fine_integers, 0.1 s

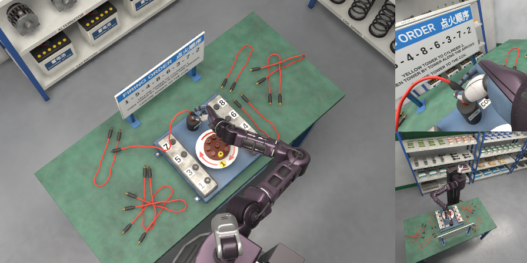R 454 -438 164, 79 37 -50, 42 -91 0, 3, tips 12 29 104, 13 52 105, 5 38 53, -8 36 47, -18 35 42. Base. Camera 54 156 1744, 20 -32 -93, -83 -56 1
45374,-43806,16365,-24861,-5555,-14382,347,1165,2859,10414,1300,5171,10455,515,3761,5274,-833,3625,4696,-1810,3476,4248,0,0,0

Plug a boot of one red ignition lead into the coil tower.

45481,-43830,16319,-24765,-5476,-14566,0,1381,3787,10120,1398,4290,10169,510,3770,5277,-846,3610,4667,-1755,3402,4311,-7,-1,0
